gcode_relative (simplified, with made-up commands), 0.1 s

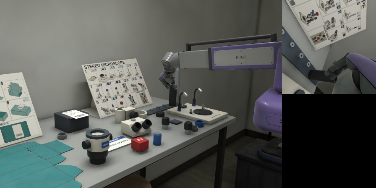R 703 -365 148, -25 -56 -79, 91 -41 0, 44, tips 15 18 122, 24 77 123, 6 77 123, -9 31 79, -18 32 70. Base. Camera -48 1162 530, 51 -82 -24, -85 -53 3

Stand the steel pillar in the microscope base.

G91 G1 X8.2 Y-20.0 Z18.1 A4.2 B-1.9 C-0.7 S44.4
